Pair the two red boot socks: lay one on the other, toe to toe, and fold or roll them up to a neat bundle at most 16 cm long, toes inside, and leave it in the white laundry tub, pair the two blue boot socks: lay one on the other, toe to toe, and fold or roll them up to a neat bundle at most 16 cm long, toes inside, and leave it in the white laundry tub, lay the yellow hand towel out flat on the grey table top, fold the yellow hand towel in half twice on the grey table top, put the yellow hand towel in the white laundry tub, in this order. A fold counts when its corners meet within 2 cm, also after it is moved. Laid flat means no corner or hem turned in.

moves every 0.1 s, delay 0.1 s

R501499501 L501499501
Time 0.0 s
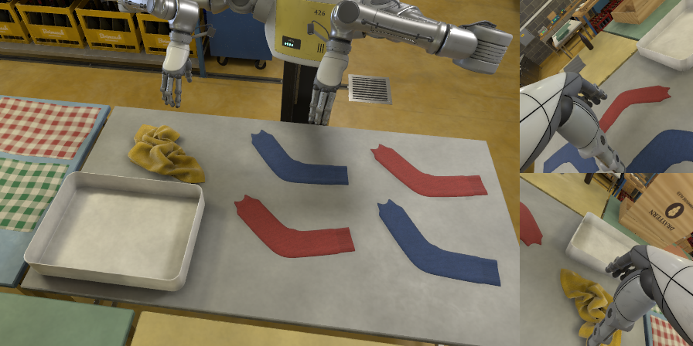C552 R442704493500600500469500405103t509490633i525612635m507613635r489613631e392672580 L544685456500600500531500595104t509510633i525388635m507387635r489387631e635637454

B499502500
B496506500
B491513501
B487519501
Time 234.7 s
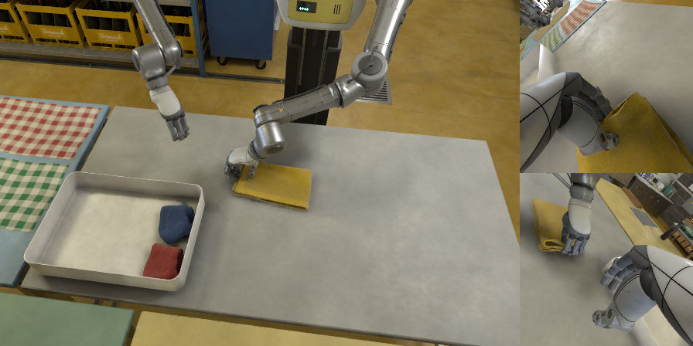C552 R438725472500600500551500414044t514520634i524581636m506581635r488581631e405632567 L490759453507600499597493477026t515472634i525428635m507430635r489430631e584680486

L504499500t500497500i500505500m500505500r500505500
L505499501t500497500i500505500m500505500r500505500
L505499501t500497500i500505500m500505500r500505500
L505499501t500497501i500505500m500505500r500505500
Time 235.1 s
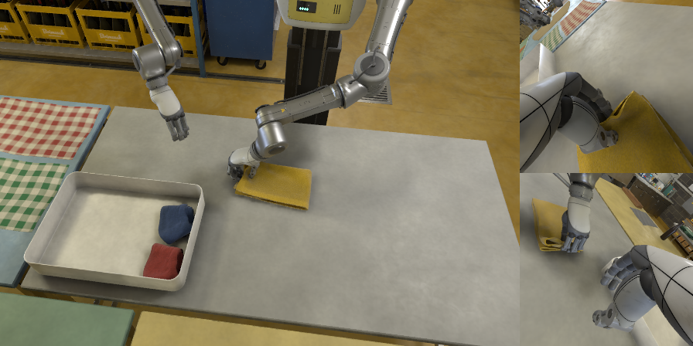C552 R438725472500600500551500414044t514520634i524581636m506581635r488581631e405632567 L491759453507600499597493477018t515469634i525434635m507435636r489436631e585680485

L505499500t501496501i500505500m500506500r500505500
L505499500t501495500i500506500m500506500r500505500
L505499500t501493500i500506500m500507500r500505500
L505499501t501493500i500507500m500508499r500505500
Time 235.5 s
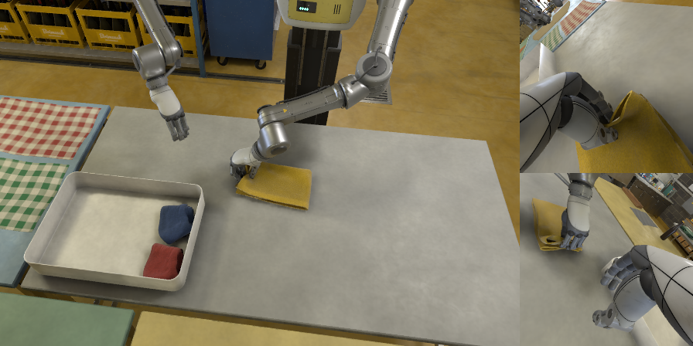C552 R438725472500600500551500414044t514520634i524581636m506581635r488581631e405632567 L492759453507600499597493477010t516466635i525439636m507440637r489442631e586680485

Lt501492499i500508499m500509498r500505500
L502500501t501494499i499508498m499505498r500504500
Lt502480494i497512496m499508496
Lt504467487i495518492m499512494
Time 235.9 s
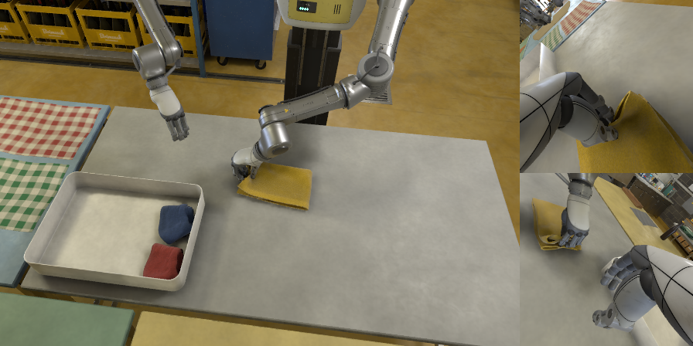C552 R438725472500600500551500414044t514520634i524581636m506581635r488581631e405632567 L493759452507600499597493477005t516465636i526443637m507444637r489448632e587680485

Lt506458480i494523489m499514492
Lt505459481
Lt505460481
Lt505461482
Lt505461482m496514493
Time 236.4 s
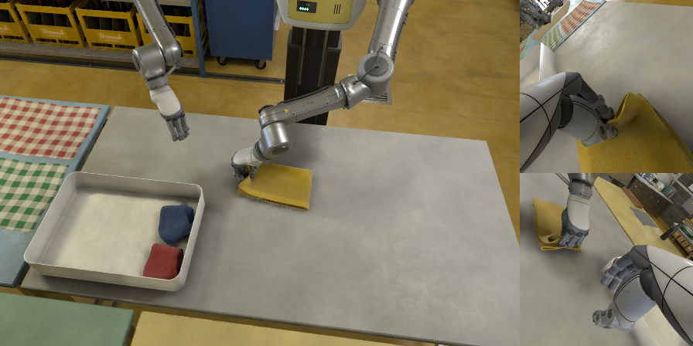C552 R438725472500600500551500414044t514520634i524581636m506581635r488581631e405632567 L493759452507600499597493477001t516462635i526445636m510444637r489448632e587680485

L503492502499501499500t505461482e498492497
L505481501499501497500t505461482i494522490
L510469499499500495500t505461481
L516461497498500493500t505461481m495515492
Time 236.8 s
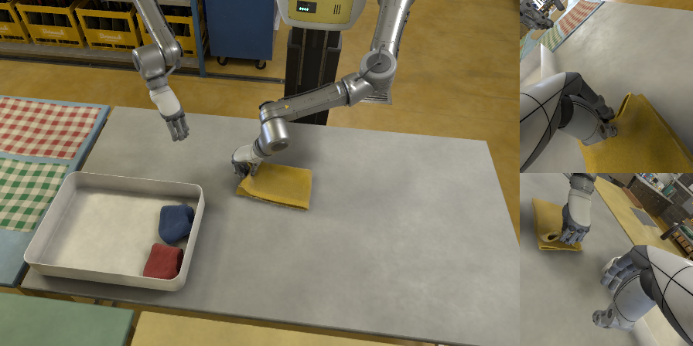C552 R438725472500600500551500414044t514520634i524581636m506581635r488581631e405632567 L495754452510599498597490476000t517461635i525445636m510444637r489448632e588677483

L525457495498500492500t505460481i494522489
L532457493498500491500t505460481e518466488
L537458491498500491500t505460481e520465489
L538459491498500490500t505460481e519467492
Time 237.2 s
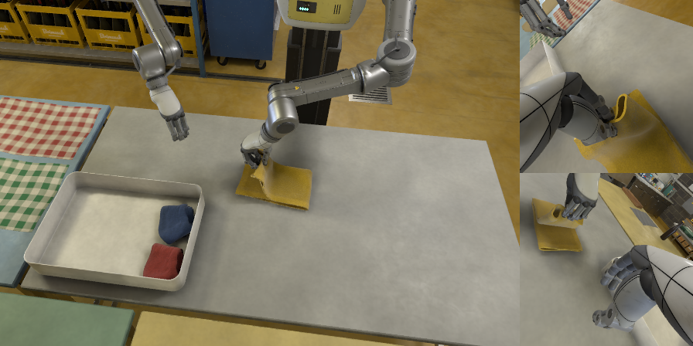C552 R438725472500600500551500414044t514520634i524581636m506581635r488581631e405632567 L506737449521597494595478477000t517461635i526445636m510444637r489448632e596664477

L533465492499500491500t505460481e514472495
L526471494499500493500t505460481i493521490
L516482497499500495500t505460481
L507492499t505460481i493521490
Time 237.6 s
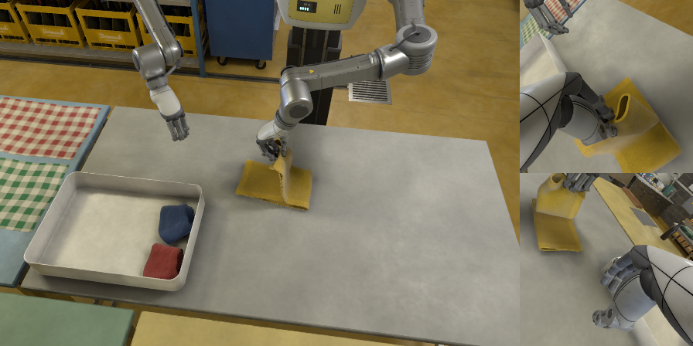C552 R438725472500600500551500414044t514520634i524581636m506581635r488581631e405632567 L519723446532594491592467478000t517461635i527446636m510444637r489448631e605650474

Lt505460481
Lt505460481
Lt505460481i493521490
Lt505460481
Lt505460481
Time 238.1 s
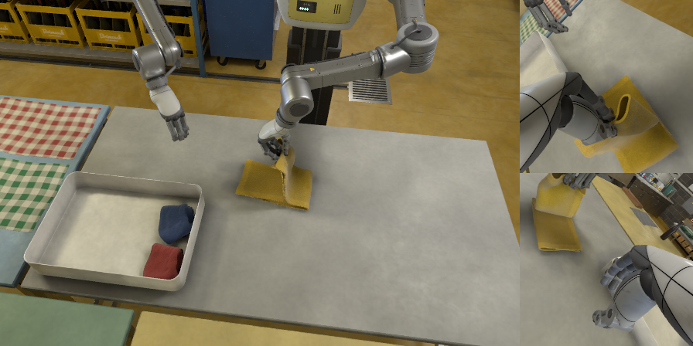C552 R438725472500600500551500414044t514520634i524581636m506581635r488581631e405631567 L519723446533594492591466478000t517461635i526446636m510444637r489448632e605650474

Lt505460481
Lt505460481
Lt505460481
Lt505460481
Lt505460481
L506494500t505460481
L514486498501500502500t505460481
L526479496501500504500t505460481
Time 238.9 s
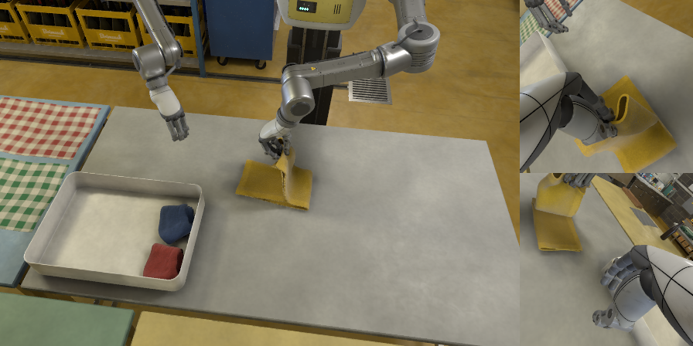C552 R438725472500600500551500414044t514520634i524581636m506581635r488581631e405631567 L521721445533594492591466477000t517461635i526446636m510444637r489448632e606649474

L539476493501500505500t505460481
L549480490501500505500t505460481e545491501
L554490488502500504500t505460481
L537501492t505460481
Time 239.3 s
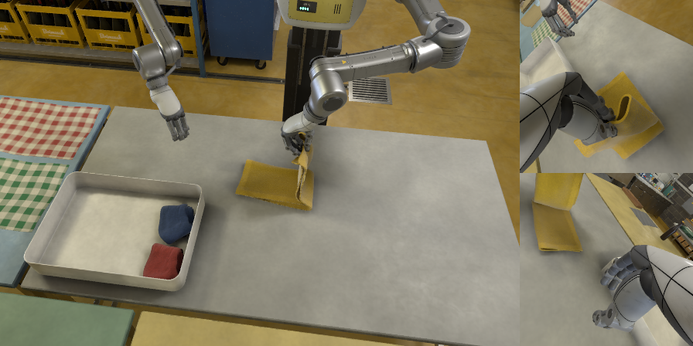C552 R438725472500600500551500414044t514520634i524581636m506581635r488581631e405631567 L540713441525597493594474477000t517461635i526446636m510444637r489448631e628645475

L499511502500500498500t505460481
L465515510499500495500t505460481
L449517514498500494500t505460481
L448518515498500494500t505460481e441508499
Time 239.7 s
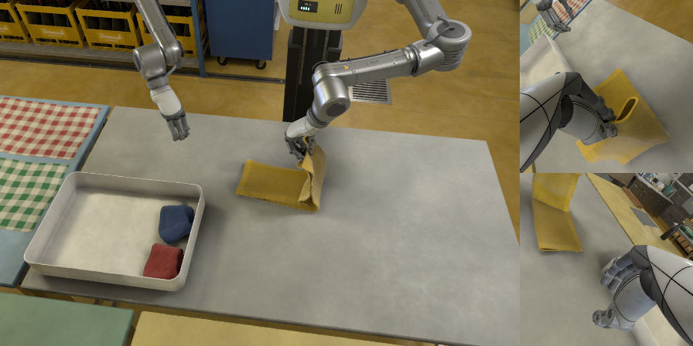C552 R438725472500600500551500414044t514520634i524581636m506581635r488581631e405631567 L531719443530595493592469477000t517461635i526446636m510444637r489448631e618648474

L452520514498500496500t505460481e445510503
L458524513t505460481e453516506
L464529511500500503500t505460481e461523507
L469533509501500506500t505460481e470527508
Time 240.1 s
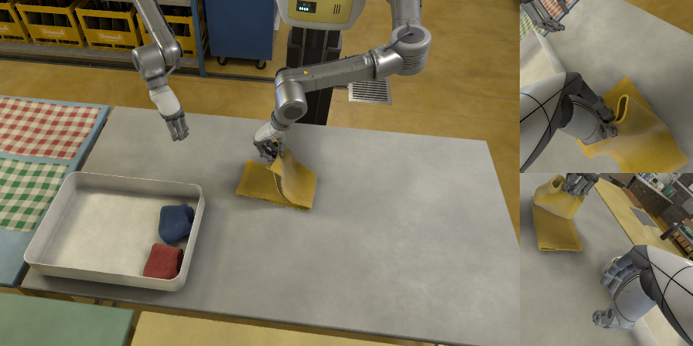C552 R438725472500600500551500414044t514520634i524581636m506581635r488581631e405631567 L514728447534594492591465477000t517461635i526446636m510444637r489448631e601652475

L472534508501500508500t505460481
L474536508501500509500t505460481
L475537508501500509500t505460481
L478535507502500510500t505460481
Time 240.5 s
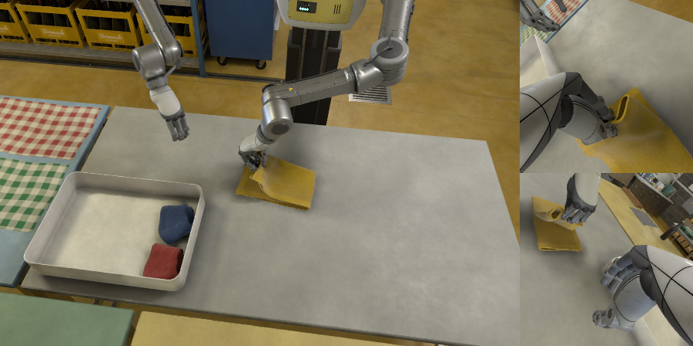C552 R438725472500600500551500414044t514520634i524581636m506581635r488581631e405632567 L502743450524597495594476476000t517461635i526446636m510444637r489448631e592663478

L484532506502500511500t505460481
L491527504502500510500t505460481
L496520503501499508500t505460481
L498511502500499506500t505460481
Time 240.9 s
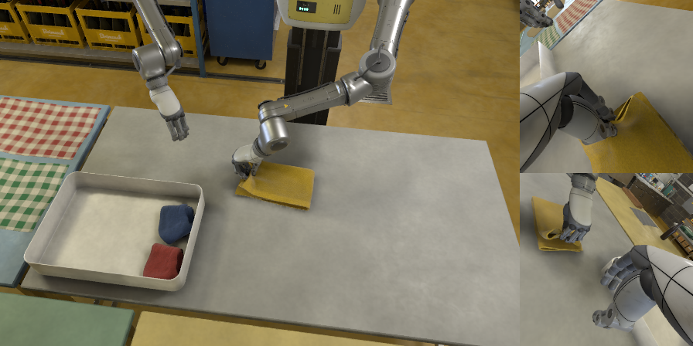C552 R438725472500600500551500414044t514520634i524581636m506581635r488581631e405632567 L494757452509600498597490476000t517461635i526446636m510444637r489448631e588678484

L500504501500500503500t505460481
L501500501t505460481
Lt505460481
Lt505460481
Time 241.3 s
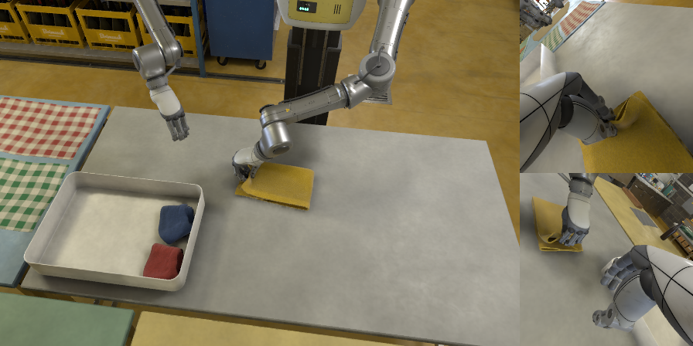C552 R438725472500600500551500414044t514520634i524581636m506581635r488581631e405632567 L494758452507600498597493476000t517461635i526445636m510444637r489448631e588679484

Lt505464483i494519491m496513493r500498500
L500499502t501483493i498501499m497500497r500488501
L498499502t498509499i501484500m498483499r500478501
L497499502t497520499i499476499m499481499r500476500
L498499502t496522499i499478498m499485498r500486499
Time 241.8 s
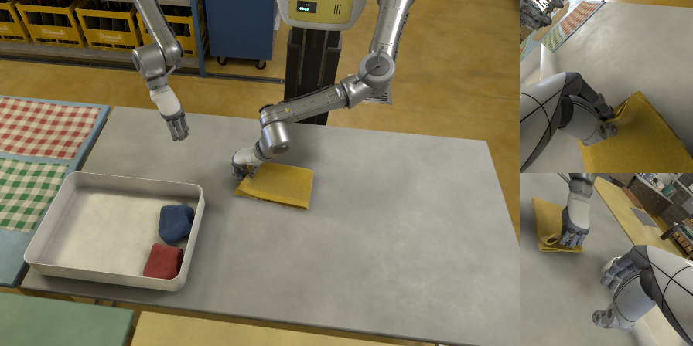C552 R438725472500600500551500414044t514520634i524581636m506581635r488581631e405632567 L493758452507600498597493476005t517460634i526439637m507438636r489436632e587679484

L498499502t497517499i498487499m499489499r500491499
L498499502t499504500i499497500
L498498502t500499501
L499498502m500499500
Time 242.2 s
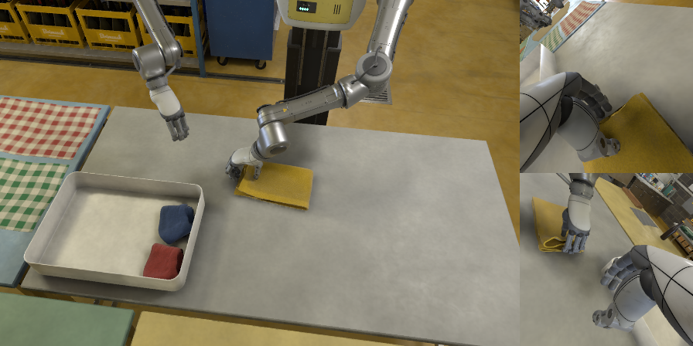C552 R438725472500600500551500414044t514520634i524581636m506581635r488581631e405632567 L492759452507600498597493476047t513482633i524418635m506420635r489419631e586680485

L499498502t500498500
L498499502
L498499502
L498498502
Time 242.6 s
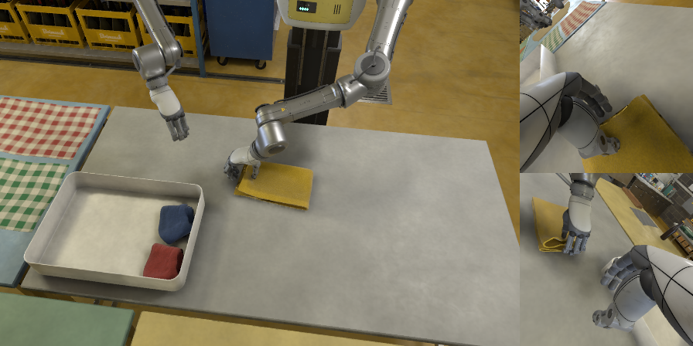C552 R438725472500600500551500414044t514520634i524581636m506581635r488581631e405632567 L490758453507600498597493476044t514480634i524419635m506419635r489419631e584680485

L498497502
L498497503
L499497502
L499492502e495494500
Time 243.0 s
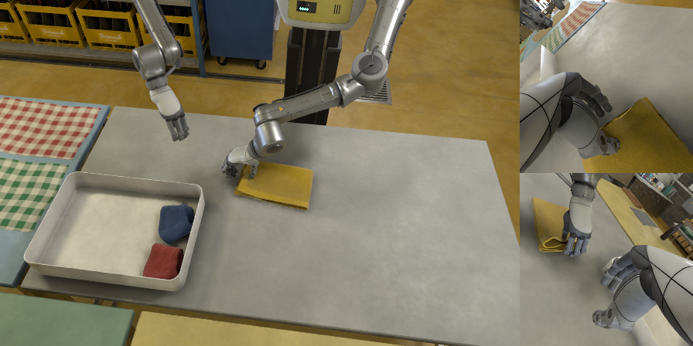C552 R438725472500600500551500414044t514520634i524581636m506581635r488581631e405632567 L489758453507600498597493476044t514480634i524419635m506419635r489419631e583679486

L500483502e499488496
L506474501500496500500
L517467500500488501500
R508500501500502501500 L532470499499479501500
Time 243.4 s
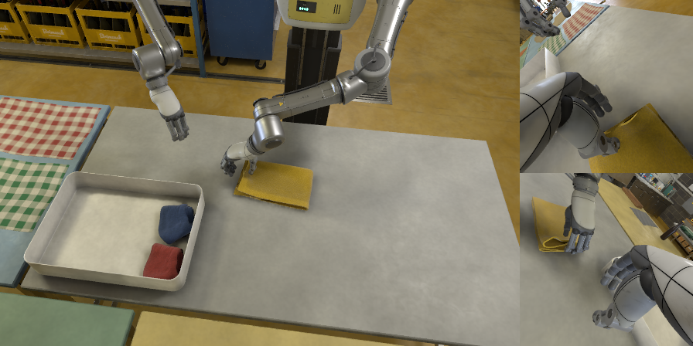C552 R438725472500600500551500414044t514520634i524581636m506581635r488581631e405632567 L489752453507600498597493478044t514479634i524419635m506419635r489419631e586675483

R520504500500506501500 L548481499499470501500
R533509499500511500500 L556490500500465502500
R545513498500516500500 L558494501500463503500
R553515497499520500500 L558495500500462503500
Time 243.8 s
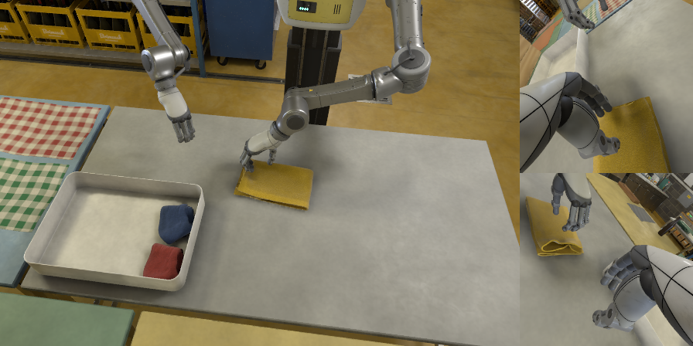C552 R445727471500600501543501410044t514520634i524581636m506581635r488581631e405636566 L507743453506600499598494518044t514479634i524419635m506419635r489419631e612670477

R555515496499521500500 L558495499499462502500
R555515495499521500500 L558495498499462501500
R555515495499521500500e518547462 L558495498499462501500
R550513496499518500500e521540462 L553495499499466501500
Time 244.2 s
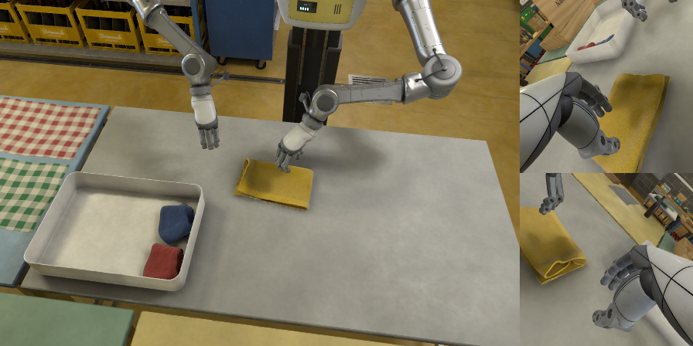C552 R470735469500600501511501401044t514520634i524581636m506581635r488581631e409660553 L533740452501600500569499572044t514479634i524419635m506419635r489419631e641683486

R539509498499514500500 L541496499499473501500
R524506499500509500500 L527498500500482500500
R510503500 L512499501
R502500501
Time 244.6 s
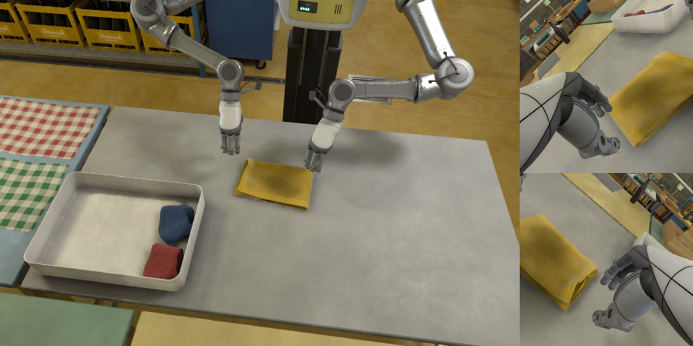C552 R484739468500600500492500400044t514520634i524581636m506581635r488581631e415669544 L548738452499600500541501591044t514479634i524419635m506419635r489419631e648687490

hold
L501500500
hold
hold
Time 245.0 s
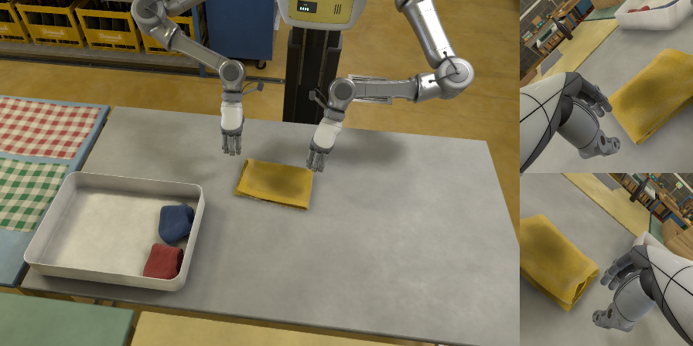C552 R484739468500600501493501400044t514520634i524581636m506581635r488581631e415669544 L548739452500600500541500591044t514479634i524419635m506419635r489419631e647687490

hold
hold
R505505494499503500500t501504500i501496500m500497500r500497500 L501500501
R511512486499507500500t501507500i501493500m500494500r500493500
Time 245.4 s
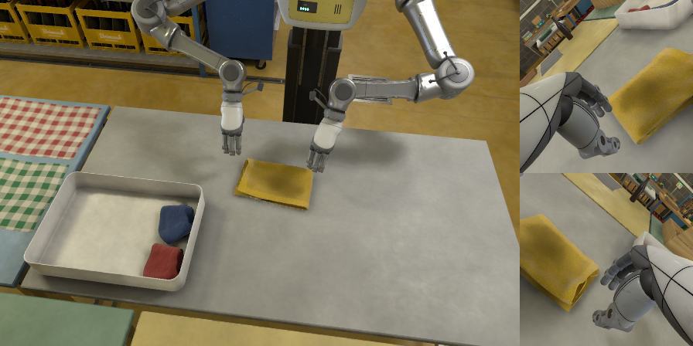C552 R484739468500600500492500400044t514521634i524580636m506581635r488581631e415669544 L548739452500600500541500591044t514479634i524419635m506419635r489419631e647687490

R516518479499511500500t502510500i500490499m500491500r500490500
R519522475498513501500t501504500i500494499r500495500
R517524477498511501500t500503500i500495500m500496500r500495500
R512524481498508501500t500503500m500496500
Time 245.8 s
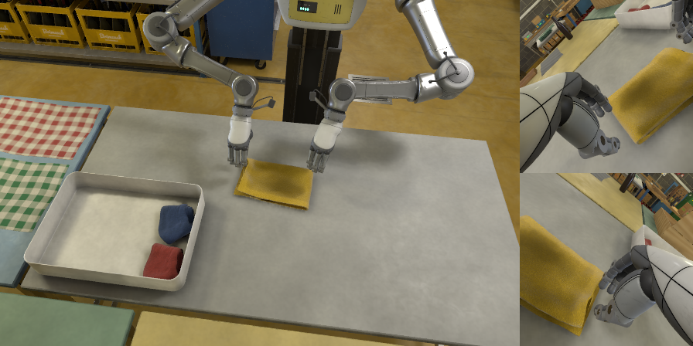C552 R491748458500600499477499403026t515529634i525571635m506572635r488572631e423679536 L549739452500600500541500591044t514479634i524419635m506419635r489419631e647687490

R505521488e516515490
R500518493t500506499i499497499r500496500e509509495
R498514496t500500501i499500500r500499500e505506498
R499511497t500501500i500499500r500499500
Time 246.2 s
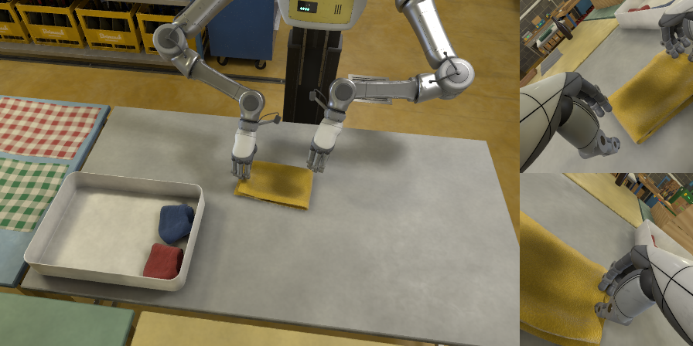C552 R492757453499600498472498404018t516534634i524567635m506568635r488568631e431686532 L549739452500600500541500591044t514479634i524419635m506419635r489419631e648687490

R500507497t500505499i500497500m500498500r500496500
R500504498t501507498i500495499r500494500
R500502500t500504499i500497500
Rt500501500i500499500r500497500
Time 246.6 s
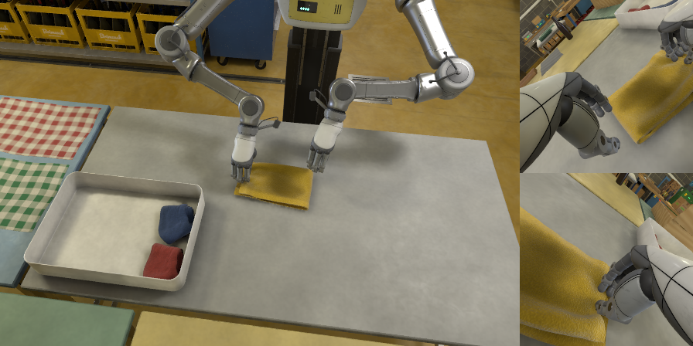C552 R492759452499600497472497404012t516537633i524564635m506566635r488563632e432687531 L549739452500600500541500591044t514479634i524419635m506419635r489419631e648687490

hold
Rt500499500
R500499501i500501500
R500491501t499495501i500505501m500504501r500505500
R500481502t498488501i501513501m500512501r500513500
R497470508501498500500t497484500i500517500m500515500r500517500
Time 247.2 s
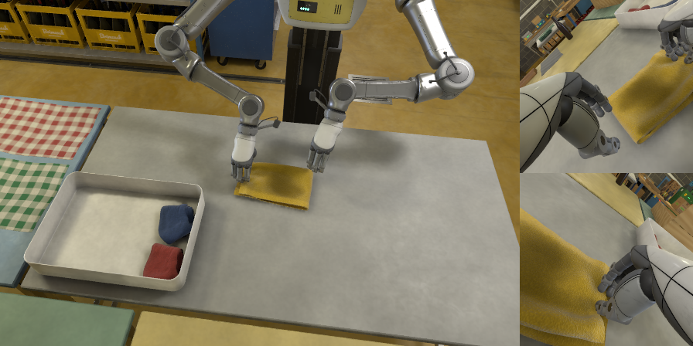C552 R492758452499600497472497404015t516535634i524566635m506567635r488562632e431687531 L549739452500600500541500591044t514479634i524419635m506419635r489419631e648687490

R493464516501494500500t498487500i500513500m500512500e480473508
R487466528501490500500i500507500r500511500e472469519
R484472536502487499500e469469527
R485480533502488499500 L500499501
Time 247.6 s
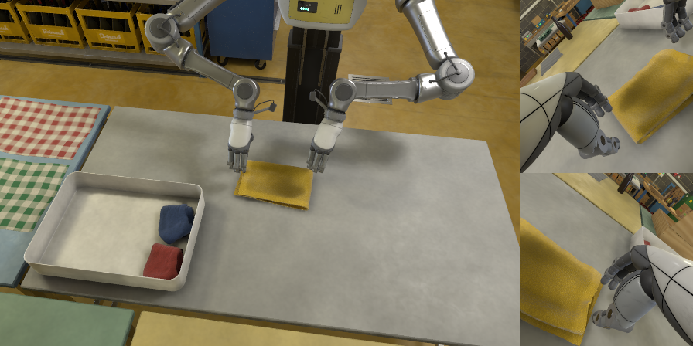C552 R489745458499600498480498402047t513519634i525583636m506583635r488580632e423677536 L549739452500600500541500591044t514479634i524419635m506419635r489419631e648687490

R489486523502491500500
R495493512
hold
hold
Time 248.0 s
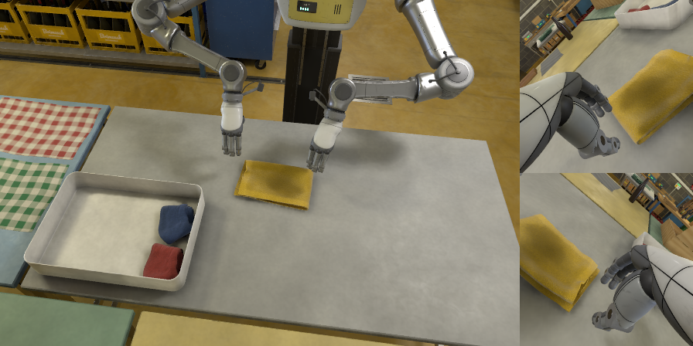C552 R484739468500600500493500400049t513518634i525583636m506583636r488584632e415669544 L548739452500600500541500591044t514479634i524419635m506419635r489419631e648687490

R501499501500500500500
R501499500499500499500i500501500m500501500
R501504494498504494500t499496500i500504500m500505500r500504500
R502509487497508487500t499495500i500505500m500505500r500505500 L501499501
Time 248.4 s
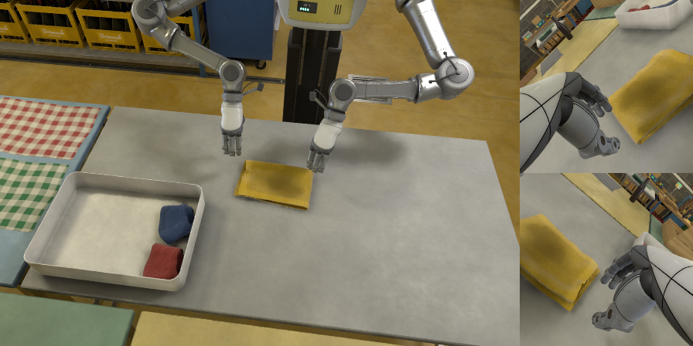C552 R484739467501600499492500400050t513518634i525584636m506584636r488585632e415670545 L548739452500600500541500591044t514479634i524419635m506419635r489419631e647687490

R503514482496511481500
R504517478494513478500
R504519476493514477500
R504520477493513477500e511538513
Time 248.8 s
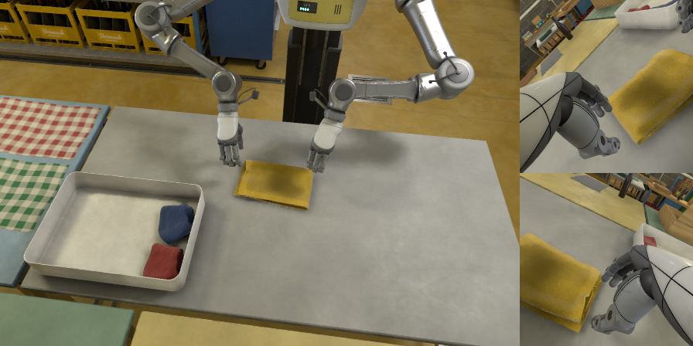C552 R487745460524597493478499403059t512513634i525588636m506588636r488589632e416678548 L549739452500600500541500591044t514479634i524419635m506419635r489419631e648687490

R504521483495510482500e513535510
R505521489496507489500e513530507
R505520495497504495500
R504517498499502498500
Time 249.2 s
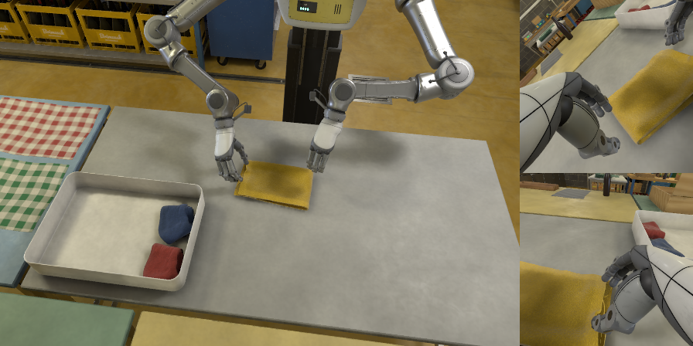C552 R489753452546587482464500407059t512513634i525588636m506588636r488589632e420692553 L548739452500600500541500591044t514479634i524419635m506419635r489419631e648687490

R503513500
R502508500
R501504501
hold
